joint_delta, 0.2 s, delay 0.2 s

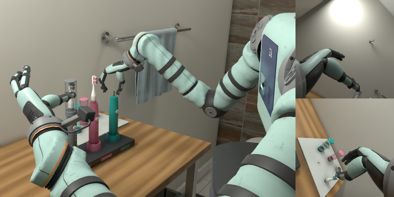R joints 23 30 15 109 56 -106 33, 516 -402 141, 12 -13 -98, 99 -3 12, 33, tips 13 17 104, 18 62 105, 3 62 105. L joints 32 46 -34 104 23 21 97, 508 91 293, 4 -98 17, -89 -11 -44, 81, tips 13 10 103, 18 -89 104, 3 -89 105. Torso joints 291. Camera 212 715 482, 15 -94 -30, -98 -17 5

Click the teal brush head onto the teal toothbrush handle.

R466518515442469601427501t500500500i499501500m500501500 L500500500499500500500500
